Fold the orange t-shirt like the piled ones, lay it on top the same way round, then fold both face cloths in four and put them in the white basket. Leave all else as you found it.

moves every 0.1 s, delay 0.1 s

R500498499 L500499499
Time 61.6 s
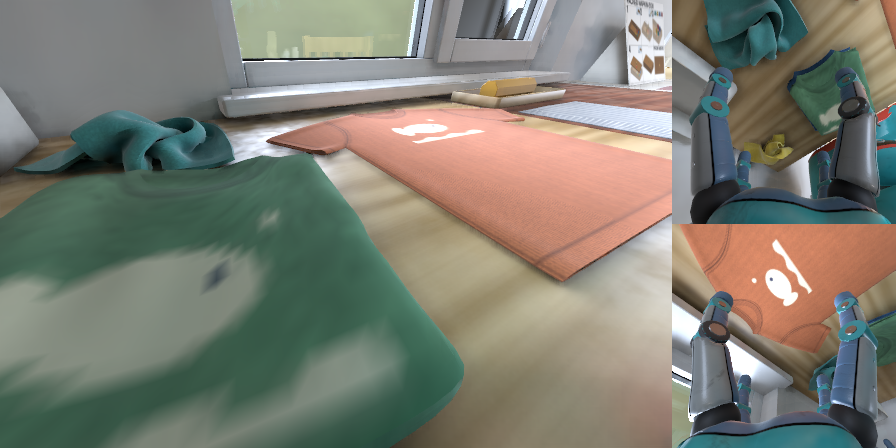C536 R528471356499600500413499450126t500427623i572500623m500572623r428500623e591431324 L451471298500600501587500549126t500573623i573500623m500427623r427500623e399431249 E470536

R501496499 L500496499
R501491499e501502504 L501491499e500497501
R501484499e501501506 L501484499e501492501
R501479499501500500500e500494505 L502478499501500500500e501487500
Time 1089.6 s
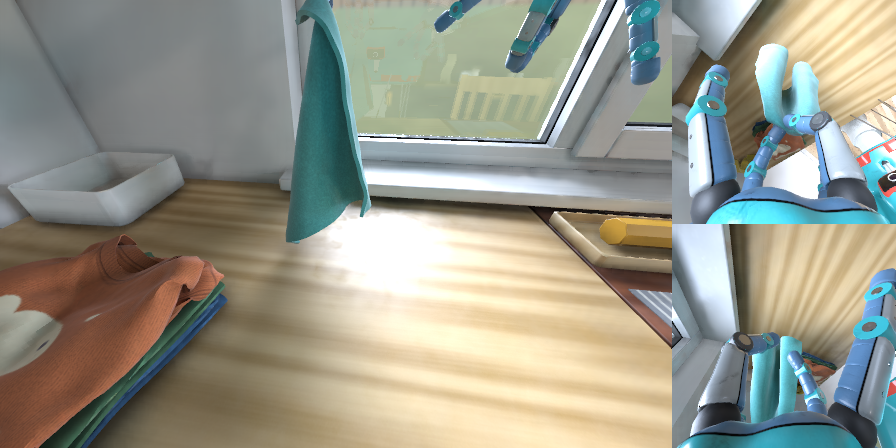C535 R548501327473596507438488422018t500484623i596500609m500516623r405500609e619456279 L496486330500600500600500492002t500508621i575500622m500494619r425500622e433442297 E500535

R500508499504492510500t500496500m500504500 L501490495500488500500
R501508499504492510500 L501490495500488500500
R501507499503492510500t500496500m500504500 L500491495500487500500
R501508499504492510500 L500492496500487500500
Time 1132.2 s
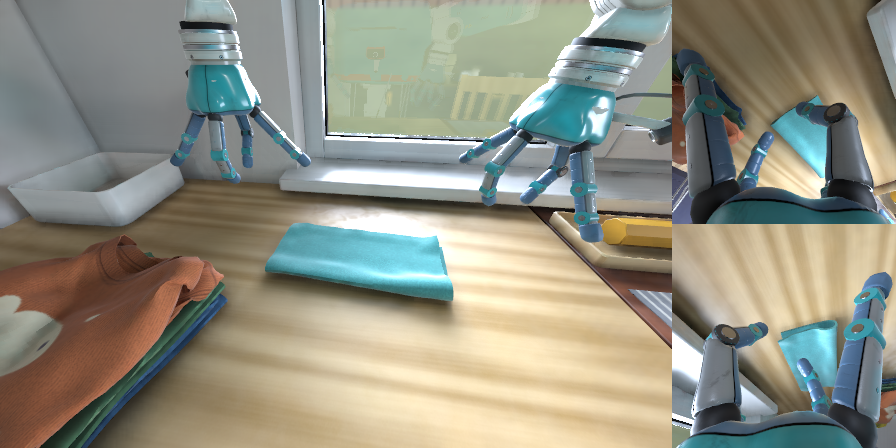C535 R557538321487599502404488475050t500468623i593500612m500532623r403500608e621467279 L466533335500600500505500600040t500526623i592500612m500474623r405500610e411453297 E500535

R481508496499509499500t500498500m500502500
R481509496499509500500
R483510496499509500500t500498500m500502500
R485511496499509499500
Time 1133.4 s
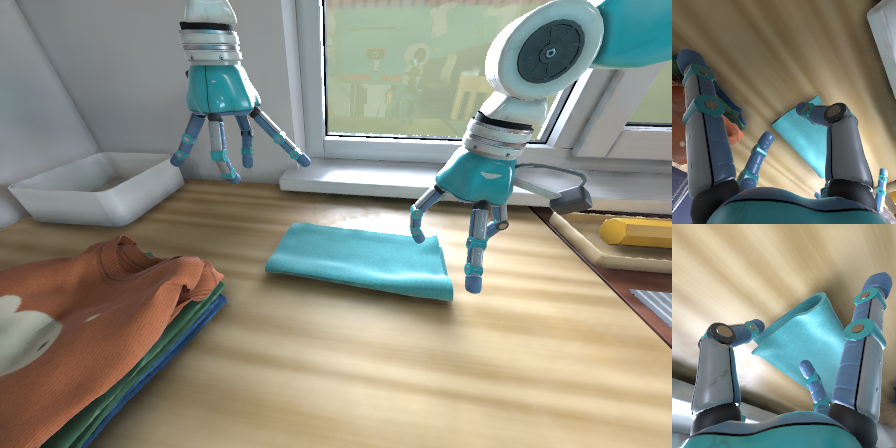C535 R539554318490599501401490513059t500463623i593500612m500536623r403500608e607479288 L466533335500600500505500600040t500526623i592500612m500474623r405500610e411453297 E500535

R496514499500505500500
R498511499500503500500
R499507499501502500500
R500503499
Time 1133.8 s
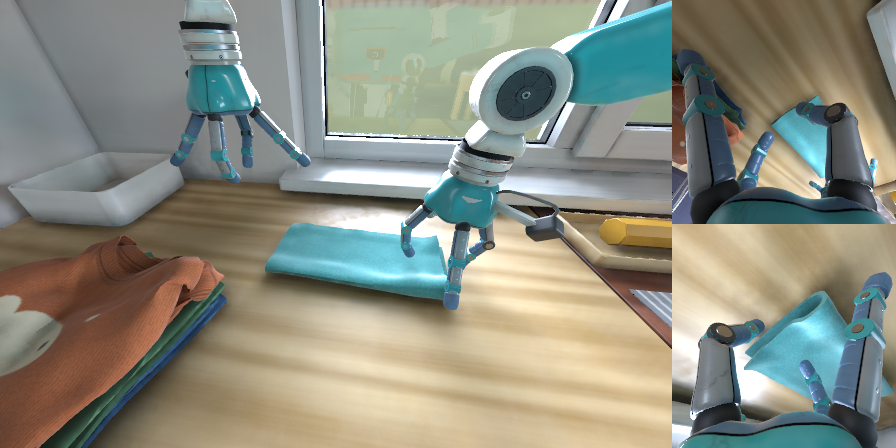C535 R537561318490599502403490520059t500463623i593500612m500536623r403500608e605482289 L466533335500600500505500600040t500526623i592500612m500474623r405500610e411453297 E500535

hold
R500499499
hold
R500499499
R500502499
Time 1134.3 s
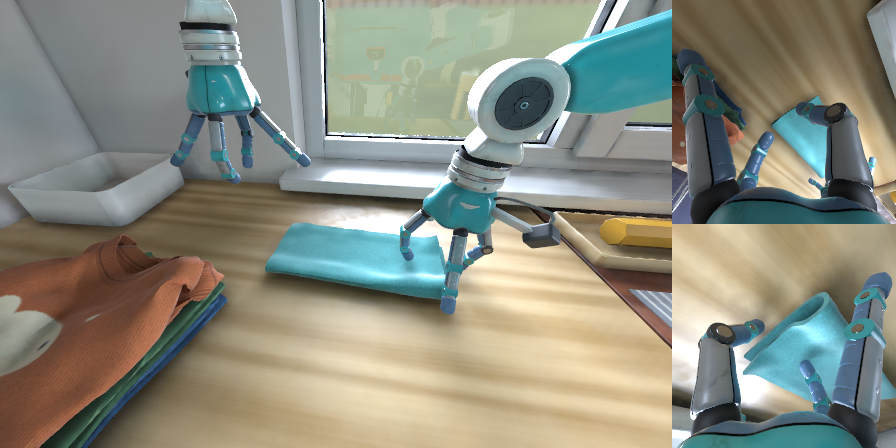C535 R538562318490599503403490521059t500463623i593500612m500536623r403500608e605483289 L466533335500600500505500600040t500526623i592500612m500474623r405500610e411453297 E500535

R499505499500500501500
R499505499
R500504499
R500503499m500501500
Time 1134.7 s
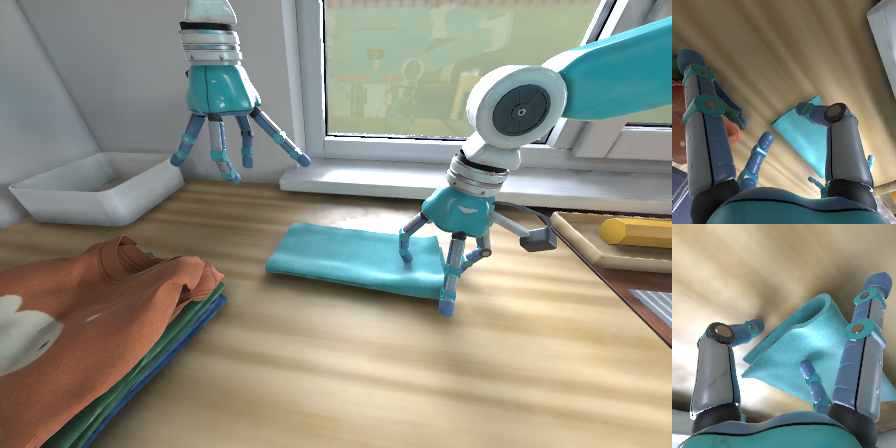C535 R537563318490599503403489521059t500463623i593500612m500536623r403500608e605484289 L466533335500600501505499600040t500526623i592500612m500474623r405500610e411453297 E500535

R500502499
hold
R499501499
hold
Rm500499500
Rt500504500i503500497m500493499r501500501
R498501499t500509498i501500499m500486496r504500504
R497501499500500502500t500517495i498500501m500477492r505500504
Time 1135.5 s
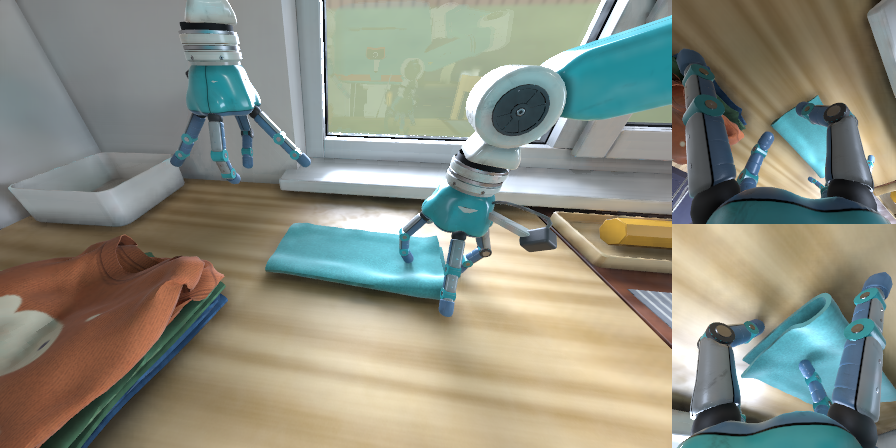C535 R537563318490599502403490521056t500464623i592500612m500533623r404500609e605484289 L466533335500600500505500600040t500526623i592500612m500474623r405500610e411453297 E500535

Rt500517495i496500503m500478492r505500504
R498500500t500513496i496500503m500483494r505500504
R498500500500500501500t500506499i499500500m500493498r505500503
R498500499t500499501i504500497m500502502r501500501
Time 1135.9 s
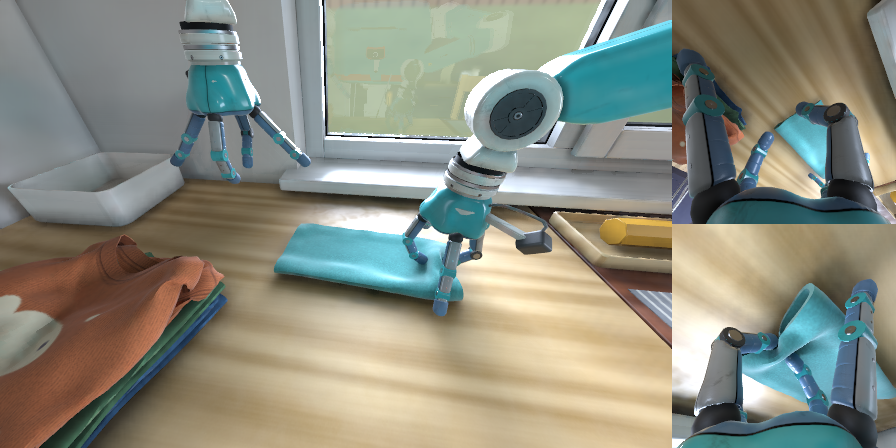C535 R536564318488599502403488521014t500483618i586500617m500511615r410500614e604485289 L466533335500600500505500600040t500526623i592500612m500474623r405500610e411453297 E500535

R498500499500500501500t500493504i504500497m500511506r496500497
R498501499501500502500t500489505i510500492m500516507r492500494
R498501500t500494503i508500494m500514506
R498502500500500501500t500494503m500512505
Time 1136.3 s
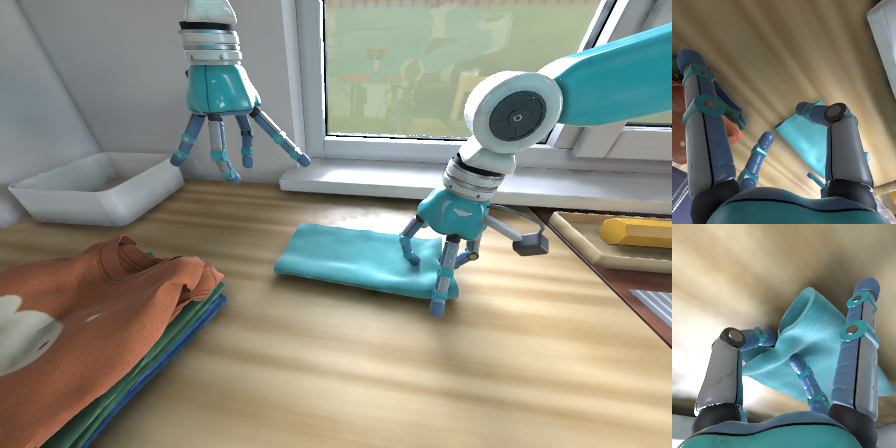C535 R535564318486599503403486521027t500479620i589500615m500520620r406500611e604485289 L466533335500600501505499600040t500526623i592500612m500474623r405500610e411453297 E500535

R498502500500500501500t500496503m500507504
R498502500500500502500i503500497r499500499
R498503500500500502500t500500501m500497499
R498503500500500502500t500508497i500500499m500484493r502500502
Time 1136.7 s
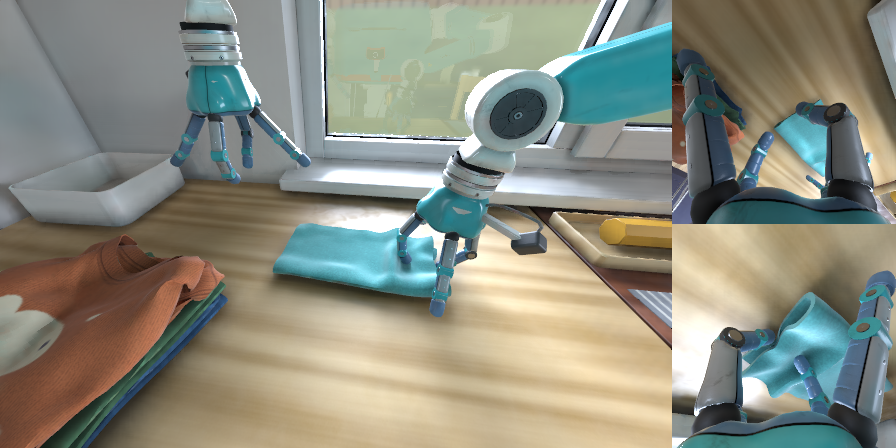C535 R535564318484599503404484521035t500478622i594500610m500526624r404500609e605486289 L466533335500600501505499600040t500526623i592500612m500474623r405500610e411453297 E500535

R497502500500500502500t500516494i495500504m500474487r504500504
R497501499500500502500t500517493m500475486r506500505
R498499499501500502500i495500504m500483491r506500505
R498499499501500503500t500510495i495500504m500487493r506500504
